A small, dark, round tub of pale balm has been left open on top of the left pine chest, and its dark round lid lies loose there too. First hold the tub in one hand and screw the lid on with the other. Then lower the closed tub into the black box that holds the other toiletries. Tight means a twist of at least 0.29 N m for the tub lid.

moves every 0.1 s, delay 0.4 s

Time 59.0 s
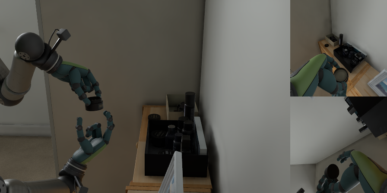C522 R463608472495402516584505554072t515504624i523590626m506591625r490540566l479539559e417609389 L462594475549581467457490411028t515483625i515426626m506455563r489457556l478459551e385606520

Rr500500501 L499513497
L499512497
L499509498
hold
Rr500500499
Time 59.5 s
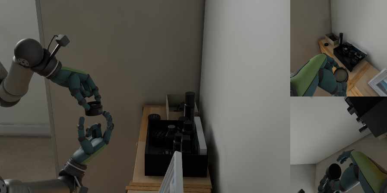C522 R463608472495402517584505554063t515509624i523587625m506587625r490540566l479539560e417609389 L461598474549580467456490411028t515483625i515426626m506455563r489457556l478459551e382607521

hold
hold
Rt500506500i500495500m500495500
hold
Rt500505500i500495500m500495500
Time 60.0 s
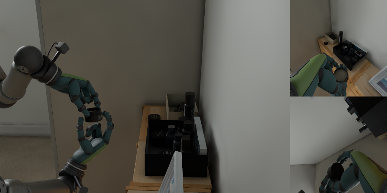C522 R463608472495402517584505554064t515508624i523586625m506586625r490540566l478539560e417609389 L461602473549580467456490411028t515483625i515426626m506455563r489457556l478459551e380608521

Rt500504500i501495500m500495500
Rt500504500i501495500m500495500
Rt500504500i500495500m500495500
Rt500499500i499500500m500495500
Rt500501500i500499500m501500500l500500499
Rt501517498i499492499m500494498r500500499l500500498
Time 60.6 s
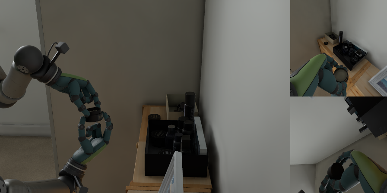C522 R463608472495402517584505554050t515514624i524579625m506579625r490540566l478539560e417609389 L461602473549580467456490411028t515483625i515426626m506455563r489457556l478459551e380608521

Rt502533492i499484497m500486496r500500497l501500497
Rt504542486i498479495m499480493
Ri498479495r500500497l501501497
Rt504542485i497477494m499479493r500500497
Rm500479493r500500497l500500498
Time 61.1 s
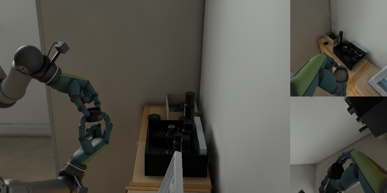C522 R463608472495402516584505554044t515517624i524577625m506576625r490540564l479539558e417609389 L461602473549580467456490411028t515483625i515426626m506455563r489457556l478459551e380608521

Rr500500497l500500498
hold
Rr500501497l500501498
Lt500496499i500505499
Lt501500500i500501500
Rr500501499l500501498 L500499500t500501500i500499500
Lt500502500i500499500
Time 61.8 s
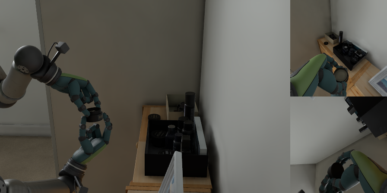C522 R463608472495402516584505554044t515518624i524576625m506575625r490540559l479540553e417609389 L461602473549580467456490411028t515483625i515426626m506455563r489457556l478459551e380608521

L500495501t500502500i500498500
Rr499501499 L499488502t500503500i500497500e508497501
L500482508t500507500i500492500m500501504r500501502l500500501
L503480516500499500500t500508500i500490500m500500506r500502506l501502505
L508489526501498500500m500500506r500501505l501501504
L513507536502498500500t500502500m500501505
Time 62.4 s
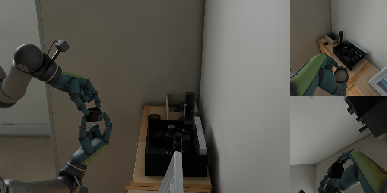C522 R463608472495402517584505554043t515518624i524576625m506575625r490541557l478542551e417609389 L461600474549580467456490411032t516486624i515423626m506455563r489457556l478459551e380608521

L517518543501498501500m500501504r500500502l501501503e488498529
L518522545501497501500m500501503e487497530
L518522545502497500500m500500502r500500502l501501503e487496527
L518523545502497500500r500500502l500500502e487496525
L518523545502497500500
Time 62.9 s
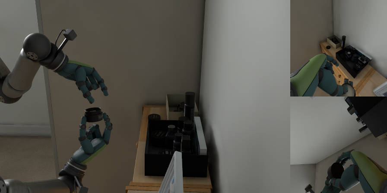C522 R463608472495402517584505554043t515518624i524576625m506575625r490542556l478542551e417609389 L465597487550581469459491409044t515493625i515413626m506456571r490459562l478460555e382606526

L518521544501497500500r500500501
L518522544501497500500r500501501
L518522545502497500500
L518522545502498501500e498492517
L518522545502498501500e501491517
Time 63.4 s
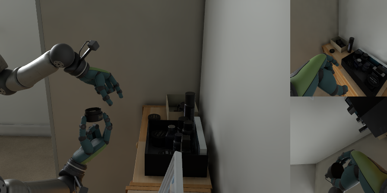C522 R463608472495402517584505554043t515518624i524576625m506575625r490542556l478542551e417609389 L476609511551582474463493407044t515493625i515413626m506456574r490459565l478461559e376604541

L518521544502497500500e502492513
L518522545501497500500
L518521544501497500500
L517522544502497500500
Rt503542485r500501500 L518522544502497500500
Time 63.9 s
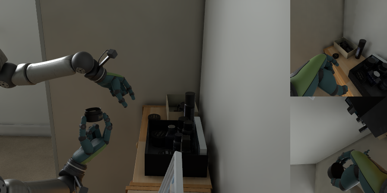C522 R463608472495402517584505554043t515518624i524576625m506575625r490542556l478542551e417609389 L486621536551584479468496406044t515493625i515413626m506456574r490460566l478461559e374600549

L518522544502497501500e515490506
L517521542502497501500
L515519538
L514517533501498500500
L511513525501498500500
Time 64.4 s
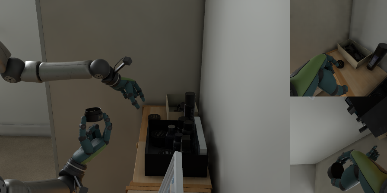C522 R463608472495402516584505554043t515518624i524576625m506575625r490543556l478542551e417609389 L497634561551584483473498404044t515493625i515413626m506456574r490460566l478461559e378596553

L507509516
L503504507501499500500
hold
hold
hold
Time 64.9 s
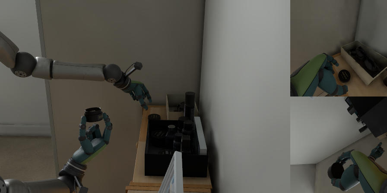C522 R463608472495401516584505554043t515518624i524576625m506575625r490543556l478542551e417609389 L504643579551585487476499403044t515493625i515413626m506456574r490460566l478461559e388591554

L505510501
L509519502
L511523502
L510523502
L507521501
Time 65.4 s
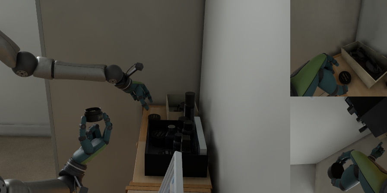C522 R463608472495402517584505554043t515518624i524576625m506575625r490543556l478542551e417609389 L505644580551585488477500403044t515493625i515413626m506456574r490460566l478461559e389591554

L504515501
L501512501
L501509500
hold
L500503500t499499500i500501500
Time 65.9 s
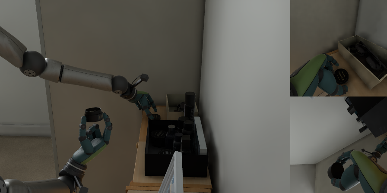C522 R463608472495401516584505554043t515518624i524576625m506575625r490543556l478542551e417609389 L509656581551585488477500403044t515493625i515413626m506456574r490460566l478461559e398589547

Lt499492500i500507500m500500499r500500499l500500499
Lt500484499i501514499m500500497r500500497l501500497
Lt500483499i501515499
L499501499t500485498i501513498m500500497r500500497l501499497
L499500500t499492499i500508499m500500497r500500497
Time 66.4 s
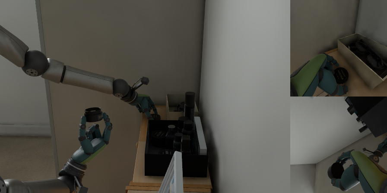C522 R463608472495402516584505554043t515518624i524576625m506575625r490543556l478542551e417609389 L510658581551585488477500403044t516494624i515413626m506456574r490460566l478461559e401588545

Lm500500497l500499498
Lm500500497r500499497l500500498
Lm500500497l500500498
hold
Lm500500497r500499497l500499498
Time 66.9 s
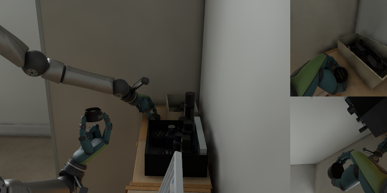C522 R463608472495402517584505554043t515518624i524576625m506575625r490543556l478542551e417609389 L510658581551585488477500403032t516485624i515421625m506456569r490460561l479460555e401588545

hold
hold
L500490499m500499498r500499499l500499499
L499479497e487502512
L497469493
L494464487499501500500
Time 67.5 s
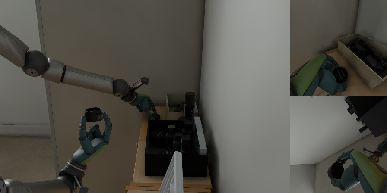C522 R463608472495402517584505554043t515518624i524576625m506575625r490543556l478542551e417609389 L510658581551585488477500403032t516485624i515421625m506456564r490458557l478459552e401588545

L489465476499502499500
L485469467498502499500
L482472461498502499500
L482474459498502499500e479510502
L481475458498502498500e482508500
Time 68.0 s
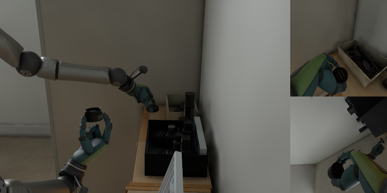C522 R463608472495402517584505554043t515518624i524576625m506575625r490543556l478542551e417609389 L508644576551585487476500403032t516485624i515421625m506455562r490458556l478458551e394590551

L481475457497503498500
L482476459497503499500
L482475458498502499500
L481474458498502499500
L481475459498503499500e495505493
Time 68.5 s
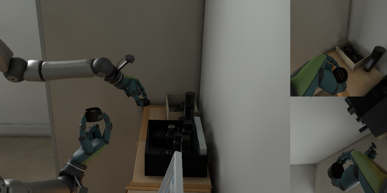C522 R463608472495402517584505554043t515518624i524576625m506575625r490543556l478542551e417609389 L497629554553583482473497404032t516485624i515421625m506455562r490458556l478458551e381596552

L482475458498503498500e498505493
L482475457497502498500e501506489
L482475458497502499500e503506486
L482475457498503499500e506506484
L482475458498503499500e508505483
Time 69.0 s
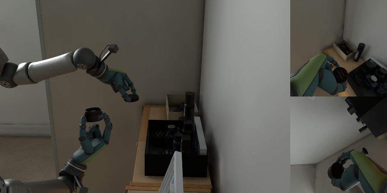C522 R463608472495402517584505554043t515518624i524576625m506575625r490543556l478542551e417609389 L486615532554581477468494405032t516485624i515421625m506455562r490458556l478458551e376600549

L481474457498502499500e510505481
L482475459498502499500e511504479
L482476457498502499500e513504477
L481483456498502499500e511504475
L481491455498502499500e507505474
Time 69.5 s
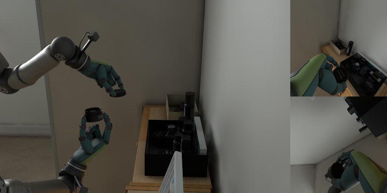C522 R463608472495402516584505554043t515518624i524576625m506575625r490543556l478542551e417609389 L476601509555578471464491407032t516485624i515421625m506455562r490458556l478458551e377603541

L484500459e502505476
L486506464e499505479
L490509473
L493509481
L497506489
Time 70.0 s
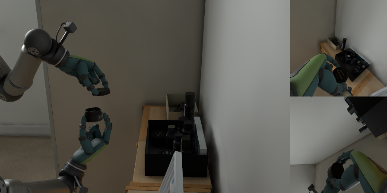C522 R463608472495402516584505554043t515518624i524576625m506575625r490543556l478542551e417609389 L465591485556576467461489409032t516485624i515421625m506455562r490458556l478458551e383605528

L499502496499501500500
Rt505542485i498477495 L500500500
hold
Lt501492500r500499500
L501504500498500500500
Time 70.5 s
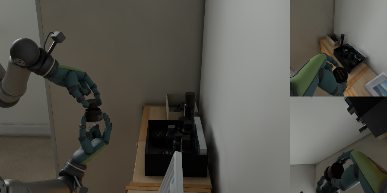C522 R463608472495402516584505554043t515518624i524576625m506575625r490543556l478542551e417609389 L461595474556576466461488409032t516485624i515421625m506455562r490458556l478458551e382607520

L501508499497500499500
L501510499
L501509499499500500500
L501508499499500500500
L500508499
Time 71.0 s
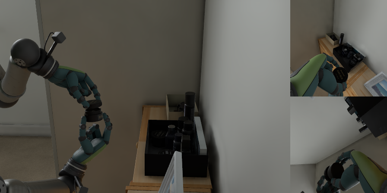C522 R463608472495402517584505554043t515518624i524576625m506575625r490543556l478542551e417609389 L461596474555575464460486409032t516485625i515421625m506455562r490457556l478458551e381608520

hold
L500502500
hold
hold
L501501500501508499500e499498514
